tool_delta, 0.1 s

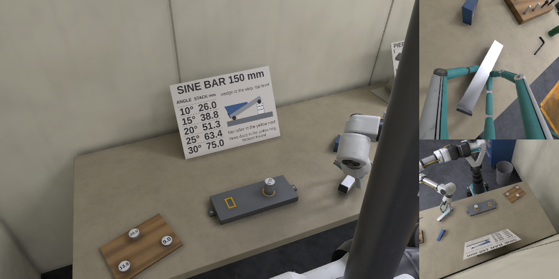R 469 820 783, 39 81 44, 75 -1 -66, 16, tips 0 -33 199, 2 3 199, -5 3 199. Camera 853, -4 62 78, 100 6 0

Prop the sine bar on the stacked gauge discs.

R509484455499496504524t500532490i464477476m538478477
